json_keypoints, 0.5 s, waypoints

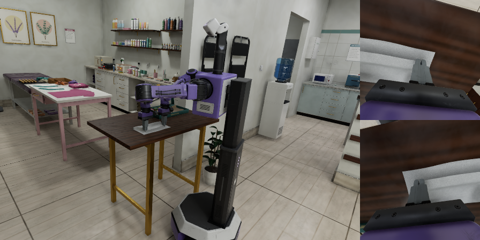R 421 3 31, 0 0 -100, 25 97 0, 2. L 468 179 31, 0 0 -100, 25 97 0, 2. Base. Camera -396 1362 579, 43 -85 -31, -88 -47 7
{"right": {"points": [421.8, 3.1, 151.1, 418.7, -7.5, 31.1, 424.2, 13.9, 31.1]}, "left": {"points": [467.9, 178.9, 150.9, 470.8, 189.9, 30.9, 465.2, 168.6, 30.8]}, "base": [0.0, 0.0, 0.000]}

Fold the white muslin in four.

{"right": {"points": [401.1, 5.0, 140.7, 398.0, -4.5, 20.7, 403.5, 14.8, 20.7]}, "left": {"points": [447.6, 180.6, 139.7, 450.5, 190.6, 19.7, 445.0, 171.4, 19.7]}}
